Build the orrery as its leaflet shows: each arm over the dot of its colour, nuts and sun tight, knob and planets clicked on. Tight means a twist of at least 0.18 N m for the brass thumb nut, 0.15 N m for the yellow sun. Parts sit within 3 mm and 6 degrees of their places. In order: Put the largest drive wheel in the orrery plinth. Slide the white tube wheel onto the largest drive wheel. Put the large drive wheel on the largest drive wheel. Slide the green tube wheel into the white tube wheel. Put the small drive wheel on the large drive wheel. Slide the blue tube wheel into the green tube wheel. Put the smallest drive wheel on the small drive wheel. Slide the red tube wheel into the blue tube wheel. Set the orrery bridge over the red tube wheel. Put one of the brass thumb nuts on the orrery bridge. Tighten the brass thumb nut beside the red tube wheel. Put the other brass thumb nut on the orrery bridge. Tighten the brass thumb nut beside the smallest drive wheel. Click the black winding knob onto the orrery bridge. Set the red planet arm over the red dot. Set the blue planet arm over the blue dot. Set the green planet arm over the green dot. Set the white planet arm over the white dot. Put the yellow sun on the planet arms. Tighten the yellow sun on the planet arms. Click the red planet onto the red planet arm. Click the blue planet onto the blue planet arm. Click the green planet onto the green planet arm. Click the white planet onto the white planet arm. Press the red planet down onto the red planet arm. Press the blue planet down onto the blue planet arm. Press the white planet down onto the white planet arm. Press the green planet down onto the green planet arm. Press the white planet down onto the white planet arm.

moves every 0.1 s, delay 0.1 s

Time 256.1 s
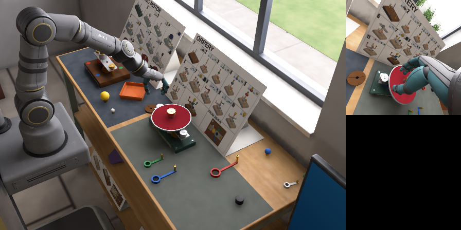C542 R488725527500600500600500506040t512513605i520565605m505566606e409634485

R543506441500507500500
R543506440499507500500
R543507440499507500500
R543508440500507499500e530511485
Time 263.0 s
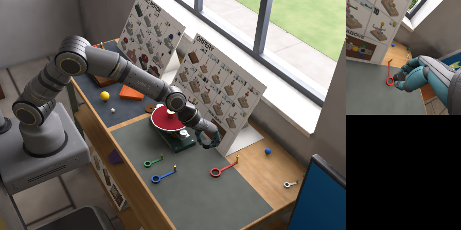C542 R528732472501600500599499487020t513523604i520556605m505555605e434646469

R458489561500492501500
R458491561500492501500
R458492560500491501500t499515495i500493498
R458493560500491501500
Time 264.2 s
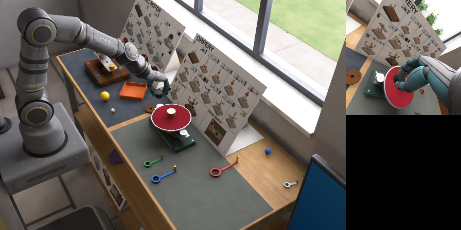C542 R487725529500600500599500516020t511523604i520555605m505555605e409634485

R458499560500491500500
R458500560500491500500e504502512
R458501560501491500500
R459502559501492500500
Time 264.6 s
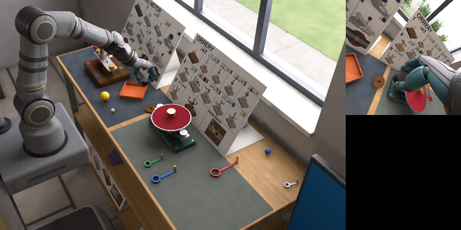C542 R475725546500600500597500524020t512523604i520555605m505555605e408634488

R458503559501492500500
R458504559500492500500
R458504559500491500500
R458505559500491501500
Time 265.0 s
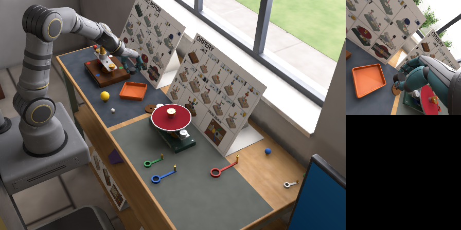C542 R460726567500600500594500534020t512523604i520555605m505555605e411636495

R458506559501491501500
R458508559501491500500
R458510559501491500500
R460514557500492500500
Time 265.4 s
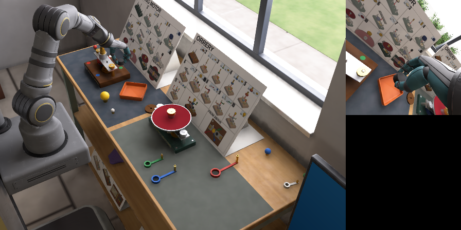C542 R446727586500600500590500543020t512523604i520555605m505555605e413641505

R461517555500492500500
R467520547501493500500
R474522536501495500500t503516495
R484519522501497500500
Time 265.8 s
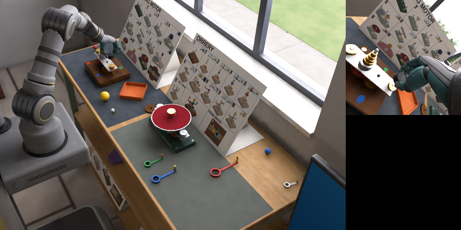C542 R434733604500600499586501550020t512523604i520555605m505555605e413651518

R493512511501498500500
hold
hold
Rt500511497i499496499m500493497
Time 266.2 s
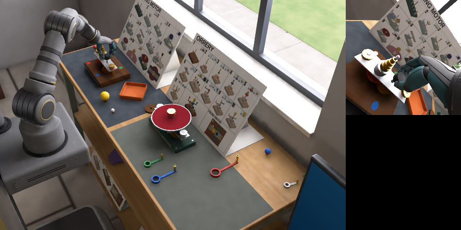C542 R430737610500600500585500553020t513523604i521555605m505555605e413655524

hold
Rm500493498
hold
hold
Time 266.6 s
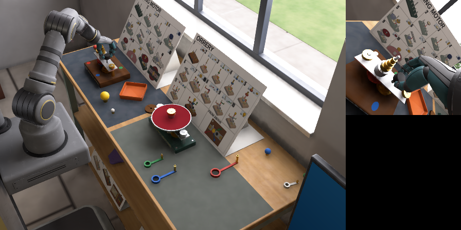C542 R429738610500600500585500553020t513522604i520556605m505555605e413655524

hold
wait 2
R501499498
hold
hold
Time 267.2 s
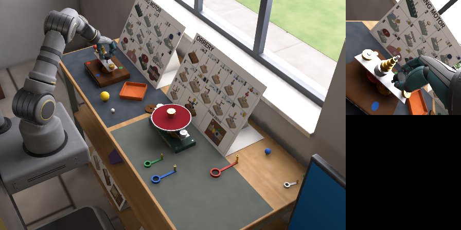C542 R430738610500600500585500553020t513522604i520556605m506555606e413655524

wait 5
R500500499
R498502499
R497504500
R498506500
R499507500
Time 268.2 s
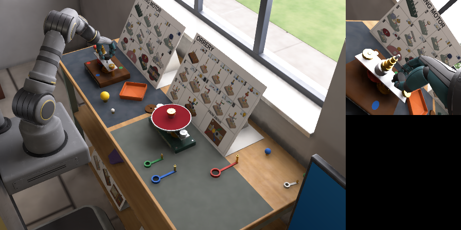C542 R429738610500600500585500553020t513522604i520556605m506555606e412655524

R500507499
R500507499
R501506499
R501499499t500513497i499495499m500492497
